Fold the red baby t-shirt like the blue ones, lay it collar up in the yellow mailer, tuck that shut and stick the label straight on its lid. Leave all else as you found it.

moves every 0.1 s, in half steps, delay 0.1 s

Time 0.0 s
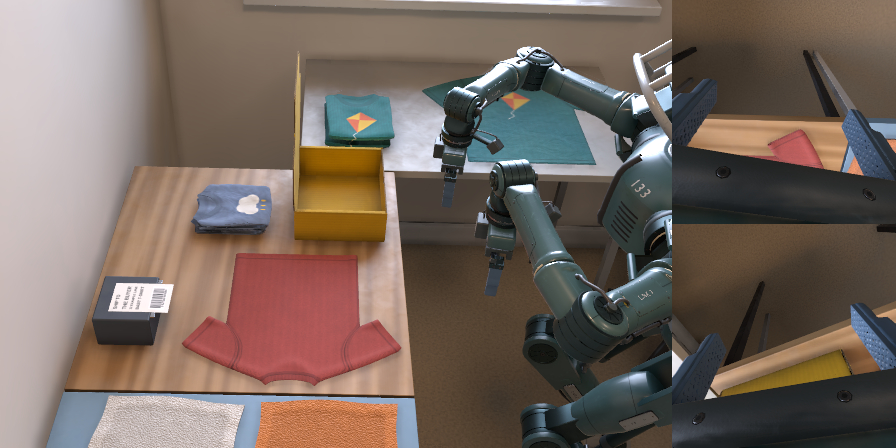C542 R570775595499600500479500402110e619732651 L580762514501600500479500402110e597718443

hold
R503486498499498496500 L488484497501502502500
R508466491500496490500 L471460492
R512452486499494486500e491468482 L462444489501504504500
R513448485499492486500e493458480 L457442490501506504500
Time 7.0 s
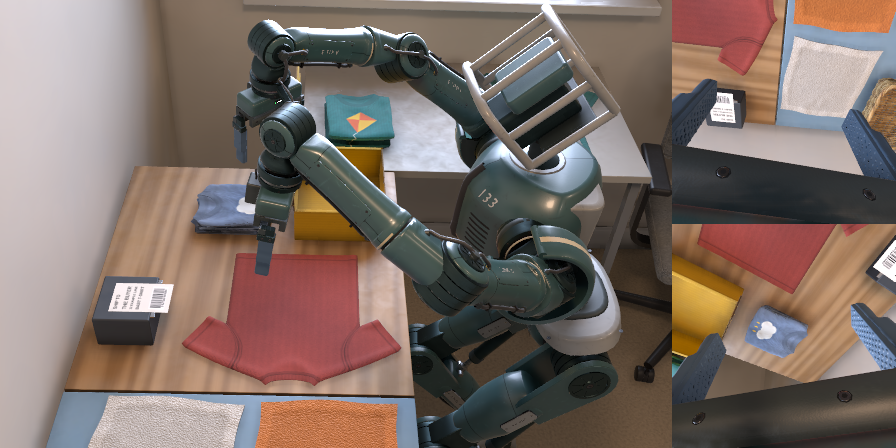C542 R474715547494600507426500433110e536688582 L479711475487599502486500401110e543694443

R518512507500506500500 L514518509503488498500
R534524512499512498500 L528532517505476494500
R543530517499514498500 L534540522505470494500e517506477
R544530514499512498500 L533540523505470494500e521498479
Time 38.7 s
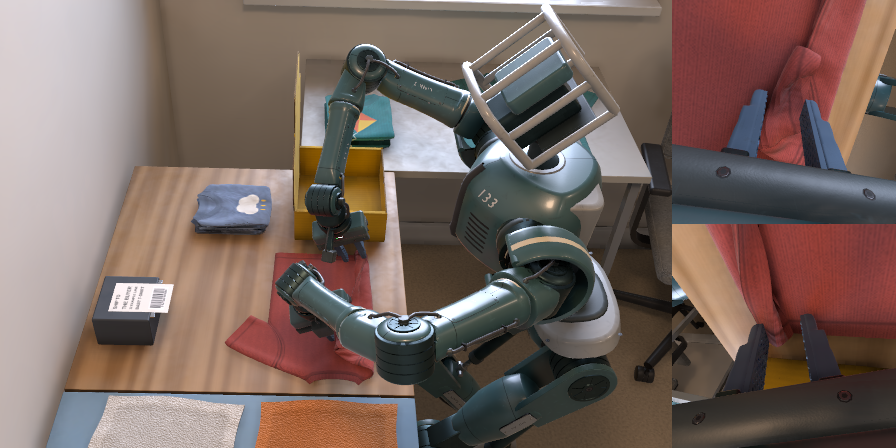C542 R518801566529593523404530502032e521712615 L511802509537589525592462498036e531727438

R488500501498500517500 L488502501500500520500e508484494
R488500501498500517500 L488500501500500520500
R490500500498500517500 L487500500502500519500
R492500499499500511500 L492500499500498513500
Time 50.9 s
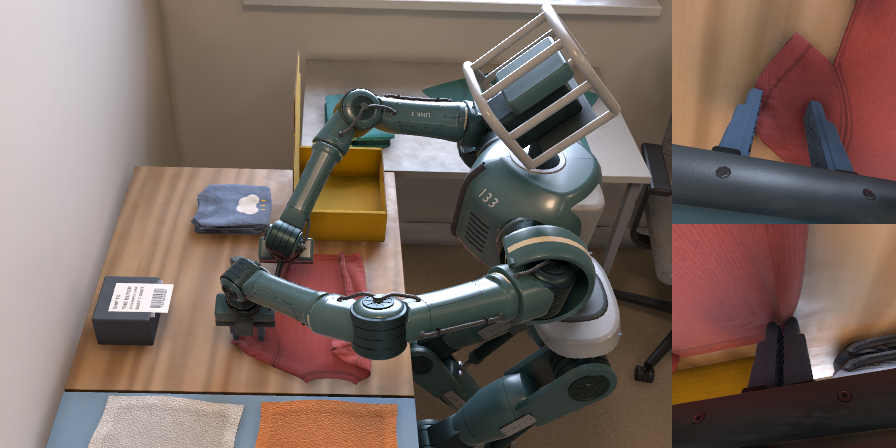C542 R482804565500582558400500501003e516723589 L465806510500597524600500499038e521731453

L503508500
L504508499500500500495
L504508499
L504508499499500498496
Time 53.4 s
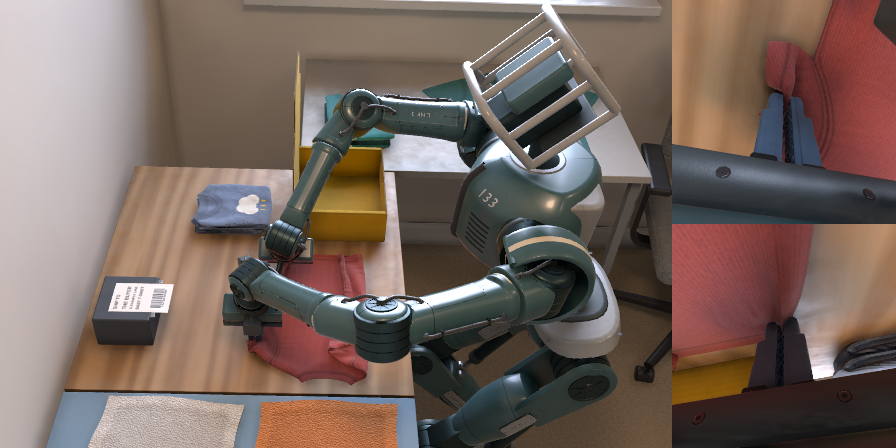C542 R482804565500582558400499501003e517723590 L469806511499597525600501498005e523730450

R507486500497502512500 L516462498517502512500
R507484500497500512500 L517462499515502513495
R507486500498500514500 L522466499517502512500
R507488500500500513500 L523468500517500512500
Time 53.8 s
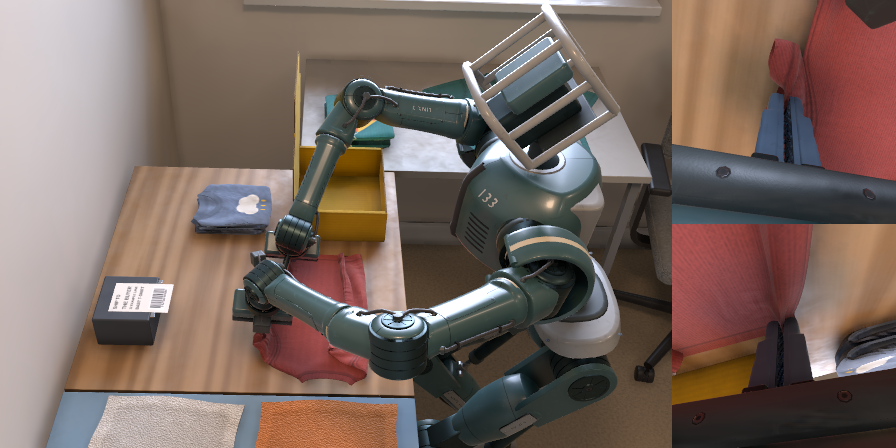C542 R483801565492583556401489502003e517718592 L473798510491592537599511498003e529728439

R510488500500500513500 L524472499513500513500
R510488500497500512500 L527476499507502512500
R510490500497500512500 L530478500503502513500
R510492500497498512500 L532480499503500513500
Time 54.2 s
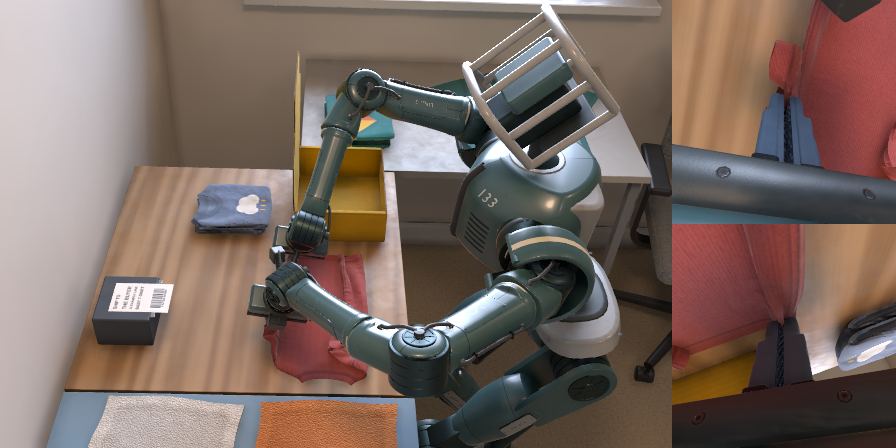C542 R485798565484582555402480502003e519713594 L479793510483589543598520498003e536727432

R511494501498498514500 L532486499503500513500
R513494500497500512500 L532490499501500512500
R513496500497500512500 L534494499500500513500e524488482
R513496500497498512500 L534494499500500513500
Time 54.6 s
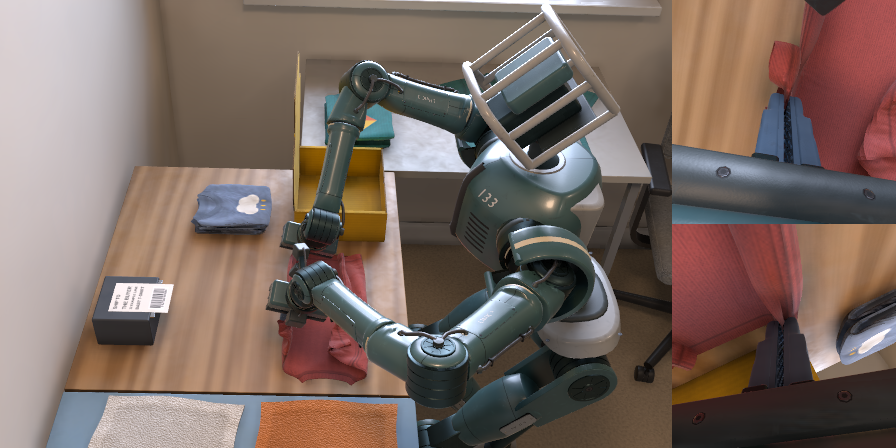C542 R488797565476581553405470502002e520710595 L486790510474586544596529498003e542725427

R513500500495498514500 L534500499500500513500
R512500499494498512500 L533506497497500512500
R512502499494498512500 L532510499497500512500
R513504500493498513500 L530510500497498512500
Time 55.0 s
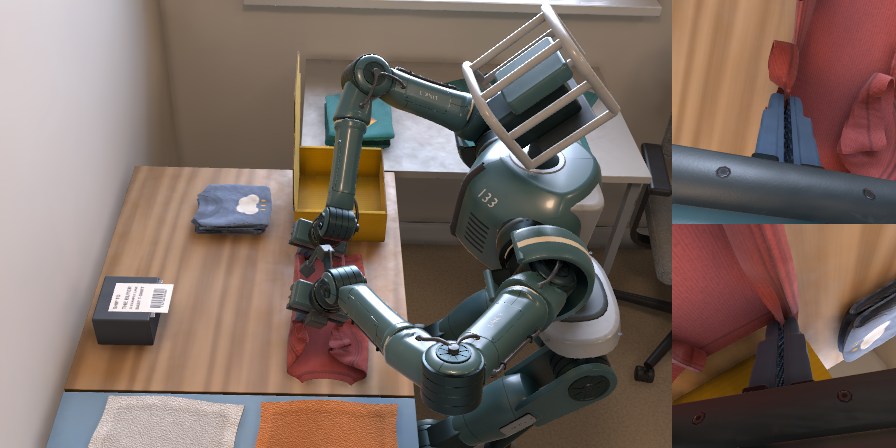C542 R491797565467581549408461502002e521707596 L493790510466584543592538498003e546725423

R511504501493498513500 L530516500497498512500
R508504501494496512500 L529518498495498514500
R508506501495496514500 L526522498495498514500
R510508500495496514500 L524524499495498514500
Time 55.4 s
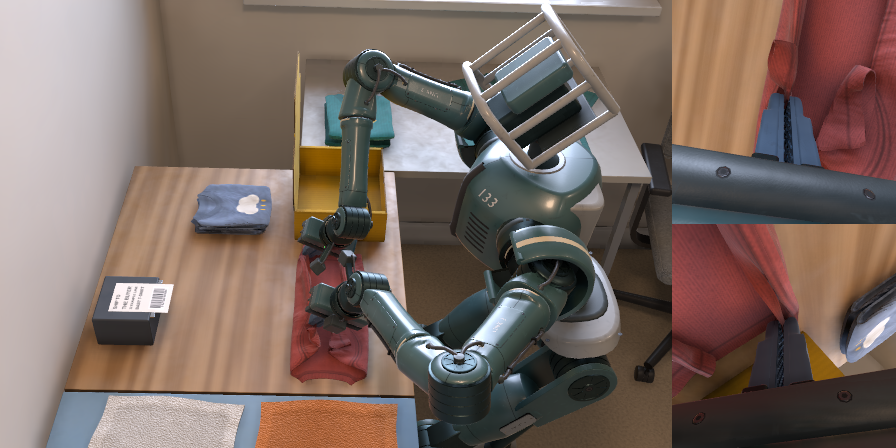C542 R493798565458579544412452502002e522705597 L499794510458581540588547498003e548727421

R509510498494496512500 L521526501495498514500
R507510500494496512500 L518526501495496514500
R506510501494496512500e503496490 L514528499495496514500
R504508499494496512500 L513526500497498512500
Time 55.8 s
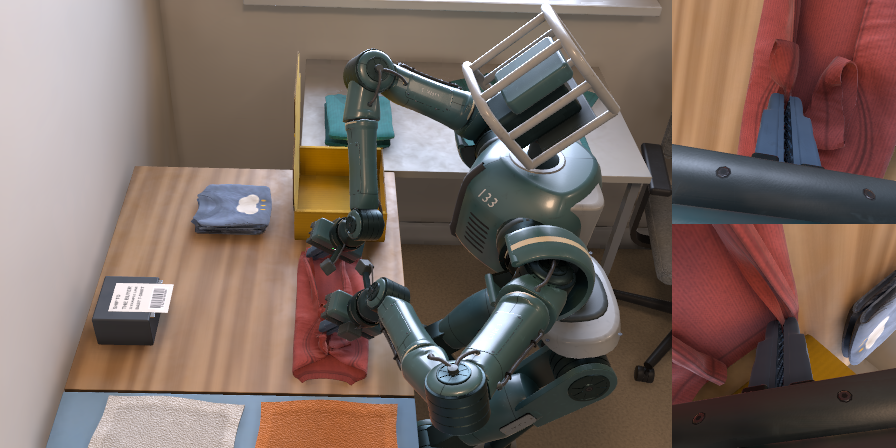C542 R494800565450577540417445501002e522705596 L503800510449578536583555498003e547733421

R502504499496498508500 L507516500499498508500
R500502500
L500500500
hold
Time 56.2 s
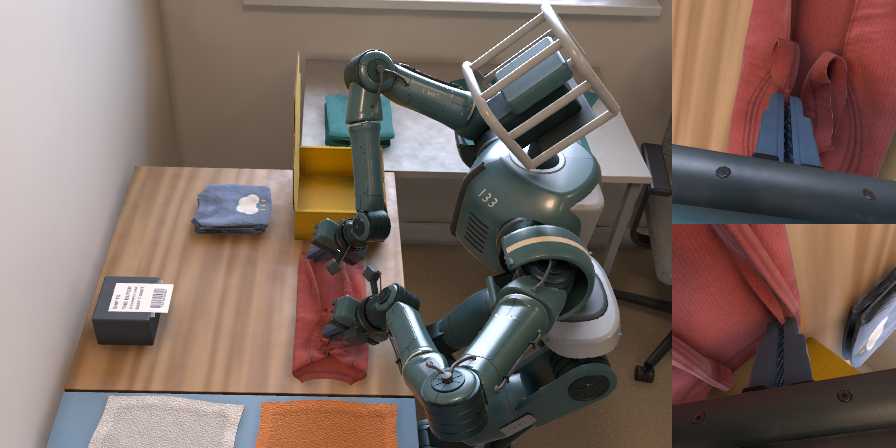C542 R495801565447576538419442501002e522704595 L504802510446576535581558499003e547736421

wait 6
R510502500498498501500 L503500500
R518506501496496501521 L506498501498502501519
R517504499494496495500 L506496501499500496500
R512500499495498486500 L504496499497500490500e493480508
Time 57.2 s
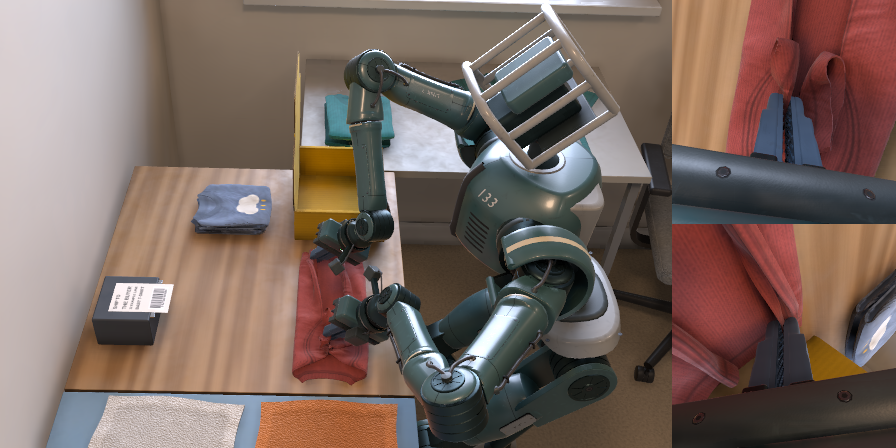C542 R497802565446576535419442501008e522704597 L505801510446577535581558498014e547735421

R507498500495498484500 L503496500497500487500
R507498500495498484500 L506496501497498487500
R510500500495498484500 L506496501499498486500
R510500500495498484500 L504496499499500486500
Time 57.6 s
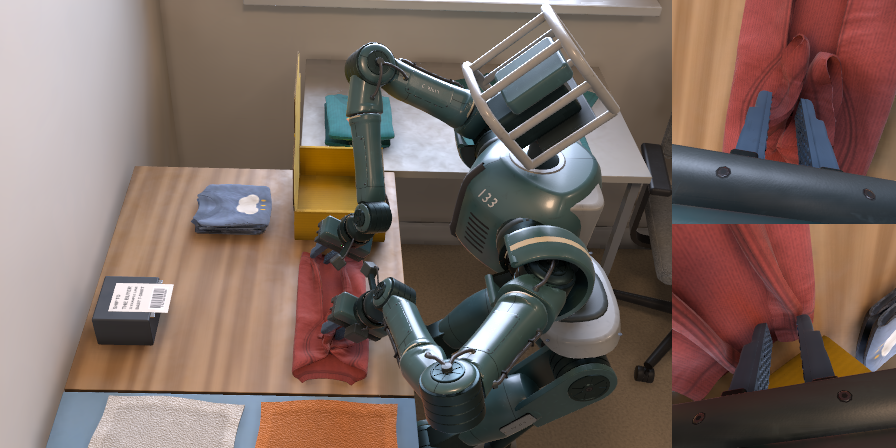C542 R499801565455583532413452502023e523704602 L506801510453582533587550498022e546731422

R509498498495498484500 L504494499497500487500
R509494498495498484507 L506492501496498485508
R510486500495496484500 L506484501495498484500
R511476501493496485500 L507474500494498482500e493464513
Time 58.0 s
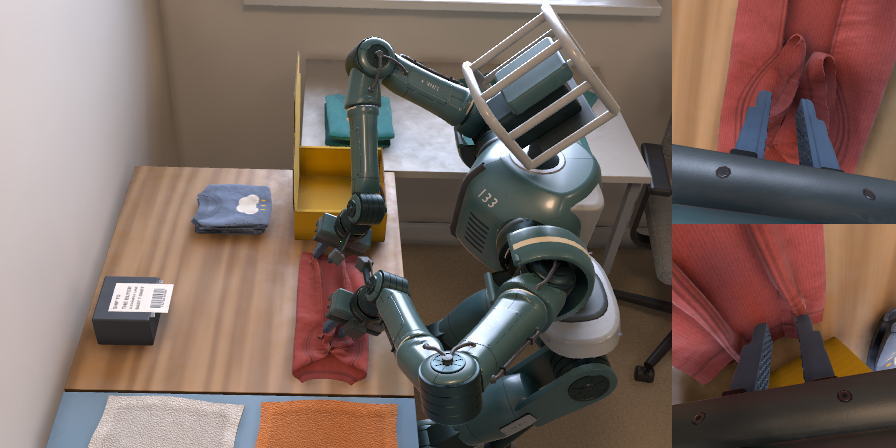C542 R501800565465589528407463502030e523703608 L507799510462587531592540498030e544727424

R511468501491498484500 L507466500494498482500
R510466500491498484500 L507466500494498482500
R510468500491498484500 L506466501494498479500
R510470500492498486500 L506468501494498482500
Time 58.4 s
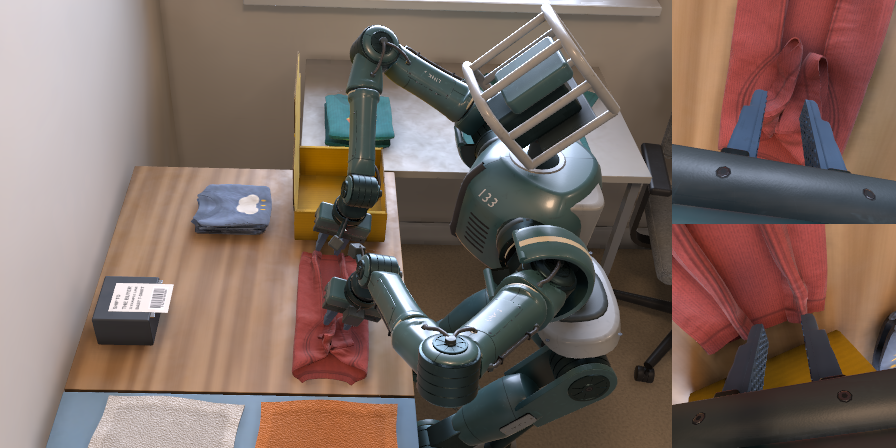C542 R503794565474594521404473501030e526701617 L509792510474593527596528498030e543720427

R507482500494498492500 L504480502497498490500
L503494500
R502500499
hold
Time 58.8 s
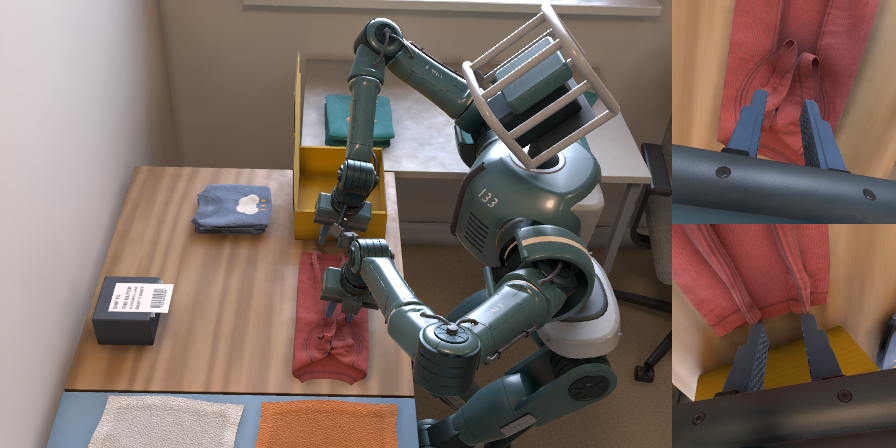C542 R504790565479596518402478501030e527701619 L509789510480595525598521498030e543719427

hold
hold
R497500500
hold
R498502501
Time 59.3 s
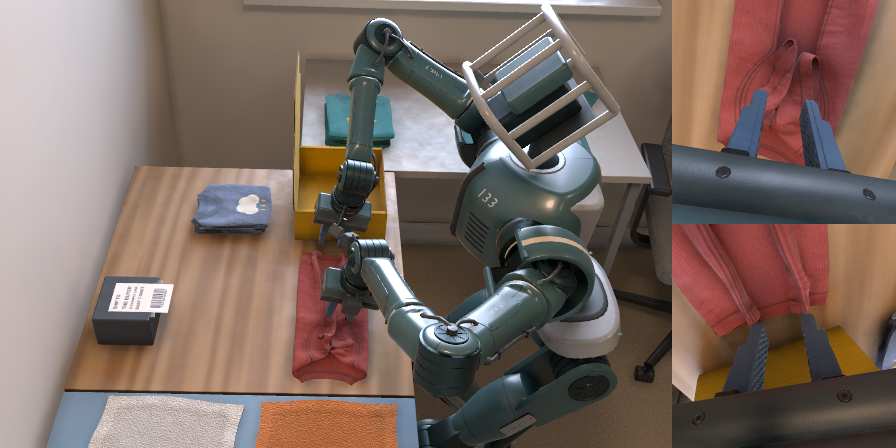C542 R504790565479596518402478501030e527701619 L509789510480595525598521498030e543719427

hold
hold
hold
L500510510494500492486
L499518521489500483500
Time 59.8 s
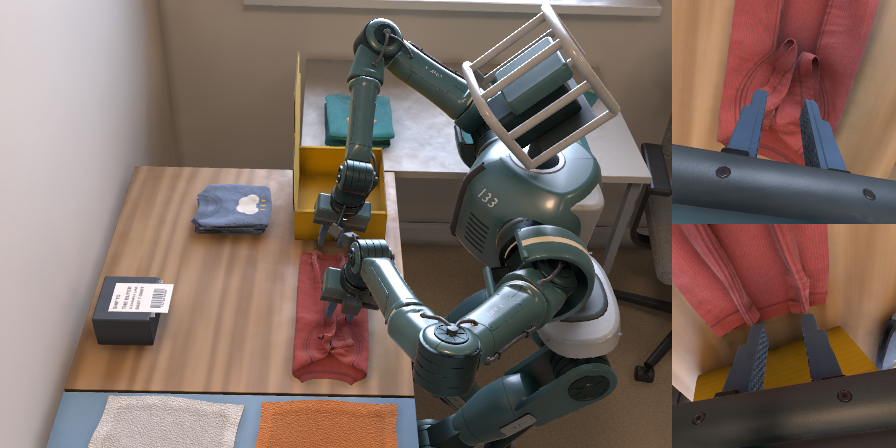C542 R504790565479596518402478501030e527701619 L509789510480595524598521498030e541718429

L499522528487498480500
L499520526487498483500
L499520526487498483500
L499522526488498481500
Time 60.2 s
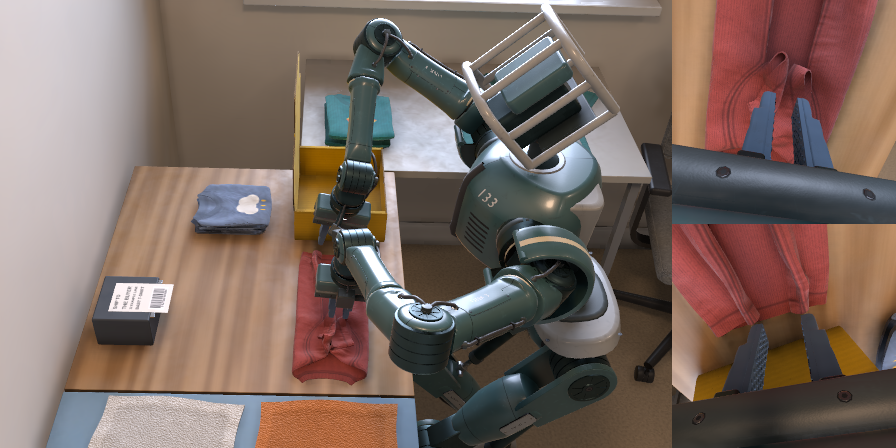C542 R504790565479596518402478501030e527701619 L509794515494599515600507498016e532717440

L499526516
R501496492499498498500 L499532506496500495500e486504518
L502538499e484508522
L503542498e483510523
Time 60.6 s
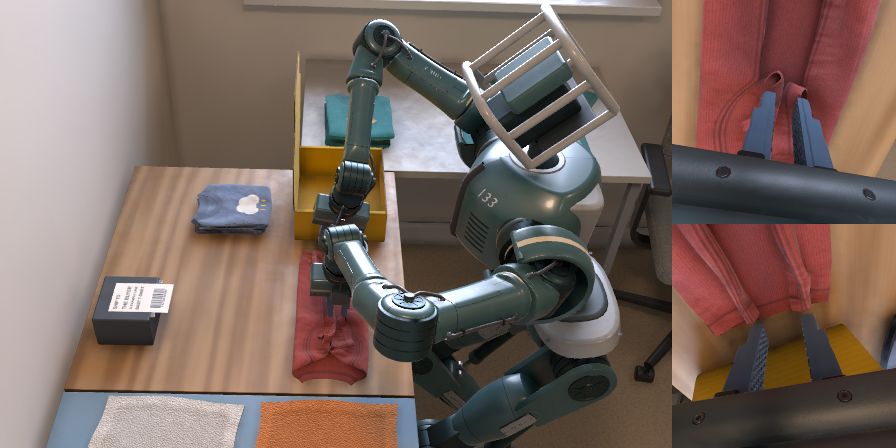C542 R504792566481596520402481503030e526702619 L509797518499599515600501498016e529719442

L504536495
hold
hold
hold
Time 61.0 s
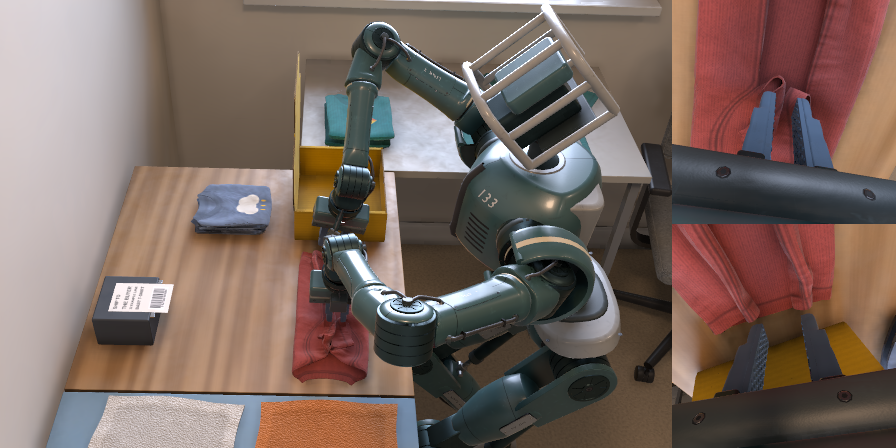C542 R504792567482596523402481502030e526702618 L509800519499598518600502498016e530721442

hold
L505512496
L505510496
L503508498
L502510496
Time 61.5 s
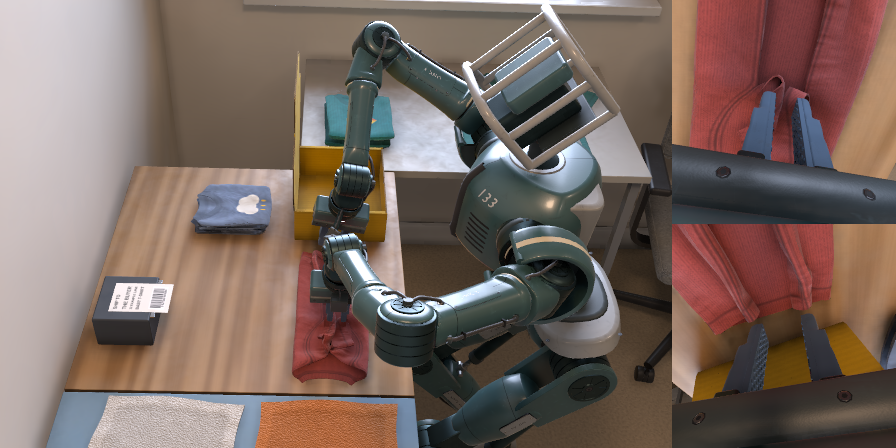C542 R504792566481596521402480502030e526702619 L509800518499598517600501498016e530721442

L502510496
L504508495
hold
L503508498
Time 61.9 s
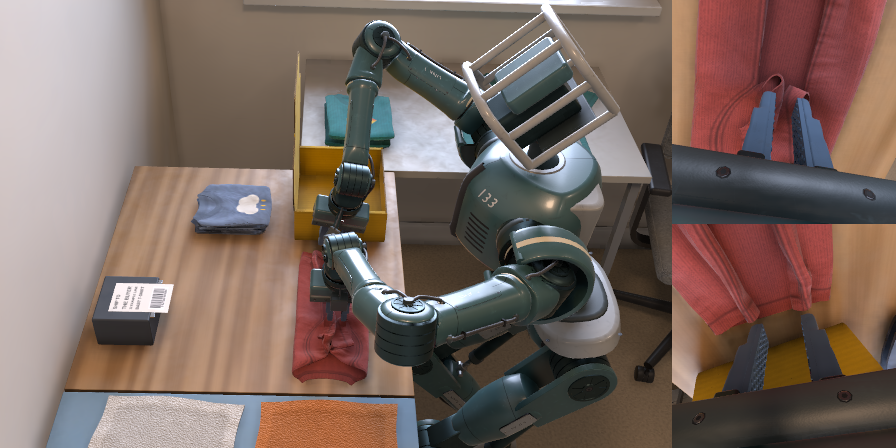C542 R504792566481596520402480502030e527702619 L509799518499599517600501498016e530720442

hold
hold
hold
L502504493479498496500
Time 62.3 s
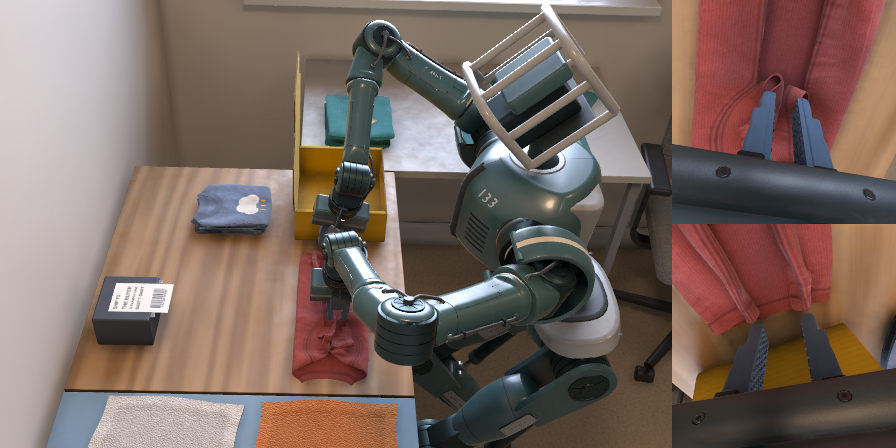C542 R504792566481596520402480503030e527702619 L509799518499599517600501498016e530720442

L503500488472496493500
L499498476474498495500
L496500462
L494502452
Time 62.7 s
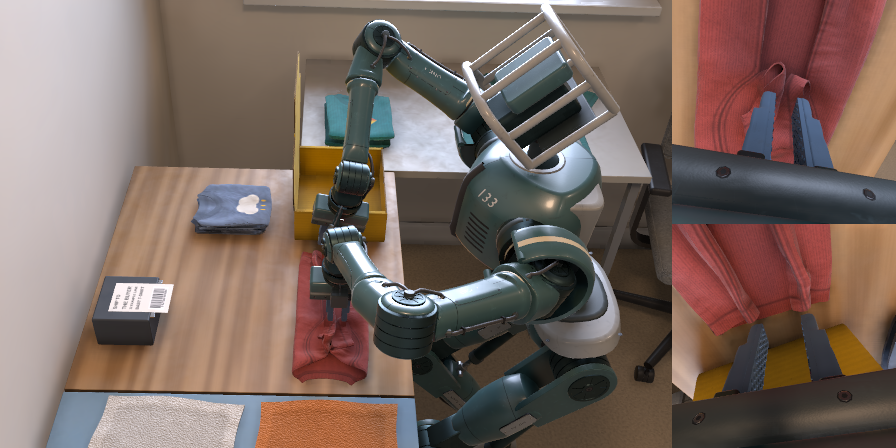C542 R504791566482596519402481503030e527702619 L509797514500600509600500498016e530718442

R500492493498496504500 L493500455
L495496471
hold
hold
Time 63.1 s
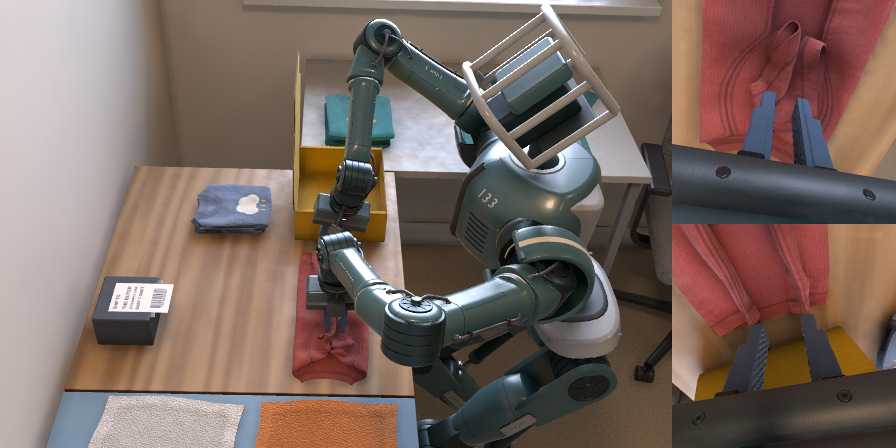C542 R504790565480596518402479501030e527701619 L508797508502600504600498499016e532718440

hold
R510482513498490494500e515488523 L498498501503500500500
R519462525497480490500 L500498503506500501500
R524452532496476488500 L502496506507500502500
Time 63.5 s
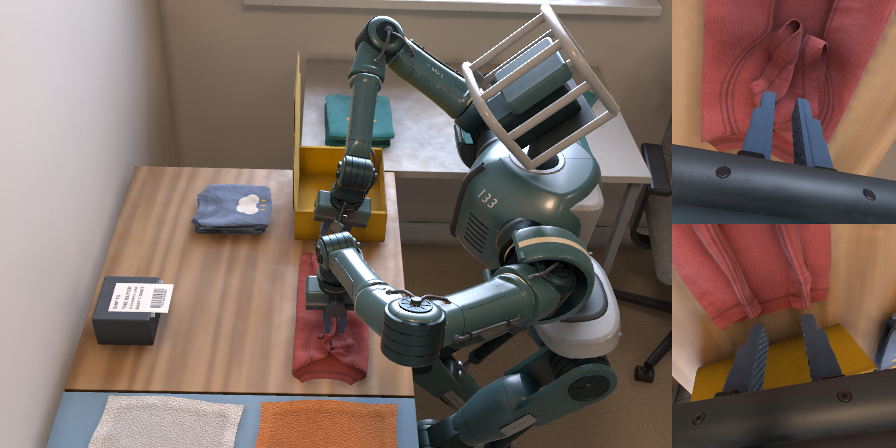C542 R506786567482597516402482495030e530699624 L508797508502600506600499499016e532718439

R523452530495476486500
R523452530495476486500 L501498504506500501500
R523456533496476488500 L500498507506500501500
R520466543497474490500 L502498509
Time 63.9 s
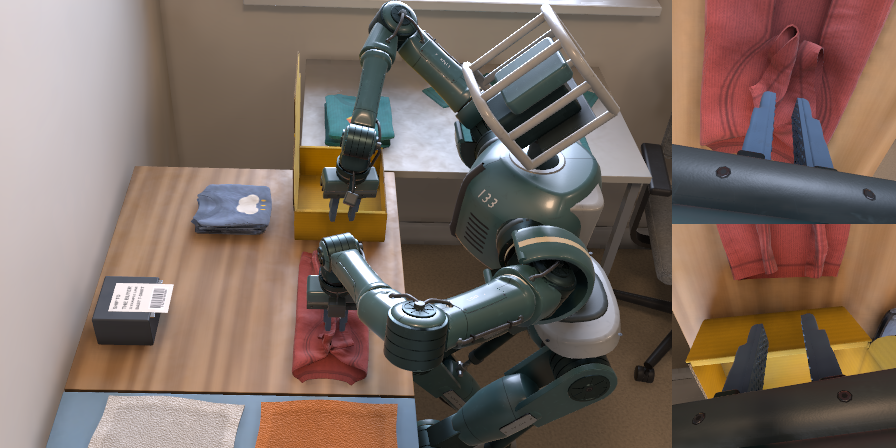C542 R511776574488599509403491477030e538698637 L508796509501600510600500499016e533719438

R517478555498470491500 L501500512
R516482561497468492500 L503500513
R516482561498468494500e551518564 L503500513
R517484562498468494500 L503500513
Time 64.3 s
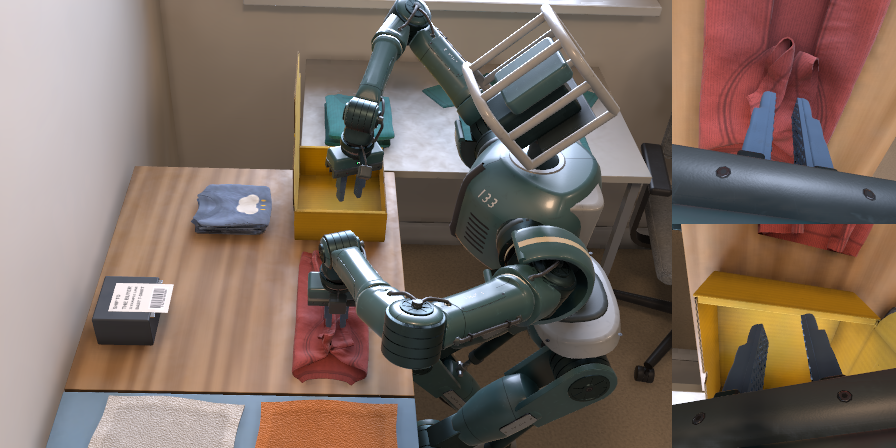C542 R515772586492600505410495456030e548703652 L508796512500600510600500499016e532718439

R517484562498468494500 L500500513
R516484561498470494500 L501500514
R516482561498470494500 L503500513
R516482561498468494500 L503500513
